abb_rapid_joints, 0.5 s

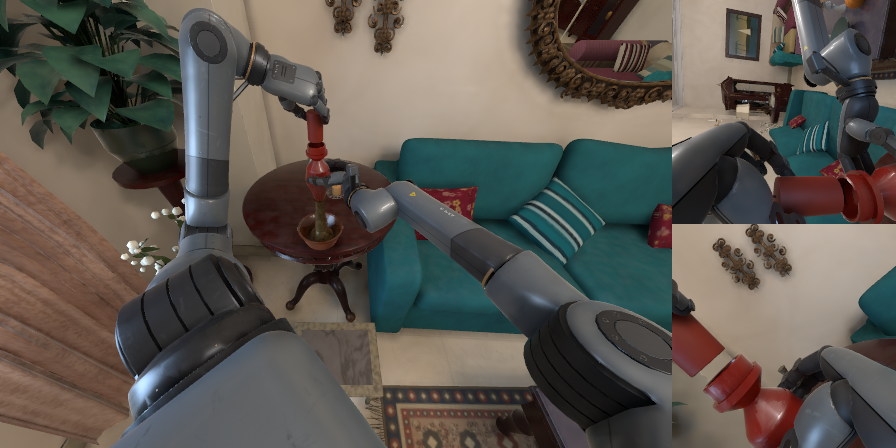R joints 91 -12 -77 44 -112 1 -78, 434 491 1032, -33 93 -17, 94 34 0, 61, tips 17 6 124, 27 82 125, 6 86 125, -16 82 121. L joints 8 58 57 122 90 -100 -56, 429 489 1180, 66 27 -70, -48 87 -11, 19, tips 16 -20 123, 25 -66 125, 6 -45 63, -14 -43 57. Torso joints 585. Camera 106 62 1346, 49 54 -68, 74 -67 0
T_ROB_R: MoveAbsJ [91.1,-11.7,-76.6,44.3,-111.6,1.2,-77.9], vmax, fine, tool0;
T_ROB_R: g_MoveTo 61.0;
T_ROB_R: Set_thumb [16.9,6.4,123.8];
T_ROB_R: Set_index [26.7,81.9,124.8];
T_ROB_R: Set_middle [5.6,85.8,124.8];
T_ROB_R: Set_ring [-15.7,81.9,121.2];
T_ROB_L: MoveAbsJ [8.0,57.8,57.1,122.5,90.0,-99.5,-55.7], vmax, fine, tool0;
T_ROB_L: g_MoveTo 19.3;
T_ROB_L: Set_thumb [16.2,-19.7,123.3];
T_ROB_L: Set_index [25.2,-66.0,124.8];
T_ROB_L: Set_middle [5.6,-44.9,63.1];
T_ROB_L: Set_ring [-13.6,-43.1,56.8];
Set_torso [585.5];

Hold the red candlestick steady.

T_ROB_R: MoveAbsJ [91.5,-11.7,-77.1,44.3,-111.2,1.0,-77.5], vmax, fine, tool0;
T_ROB_R: g_MoveTo 45.0;
T_ROB_R: Set_thumb [16.9,20.4,122.8];
T_ROB_R: Set_index [25.7,73.9,123.8];
T_ROB_R: Set_middle [5.6,80.8,123.8];
T_ROB_R: Set_ring [-15.7,80.6,121.1];
T_ROB_L: MoveAbsJ [7.9,56.8,57.2,121.9,89.9,-99.1,-56.3], vmax, fine, tool0;
T_ROB_L: g_MoveTo 4.3;
T_ROB_L: Set_thumb [19.4,-33.6,121.3];
T_ROB_L: Set_index [24.3,-52.2,120.8];
T_ROB_L: Set_middle [5.6,-44.4,63.8];
T_ROB_L: Set_ring [-13.5,-43.2,56.8];
